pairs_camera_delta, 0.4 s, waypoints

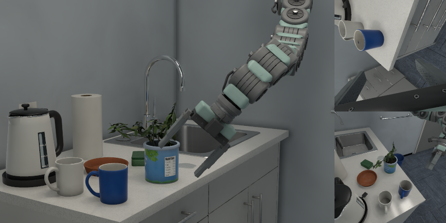R 35 117 1197, -66 73 18, 75 63 19, 110. Base. Camera 1360, 0 -99 -16

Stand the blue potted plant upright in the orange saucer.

position x=+20 y=+5 z=+30 rotation rx=+13.7 ry=-20.1 rz=+3.3 | base forward=+0 left=+0 turn_left=+0.0
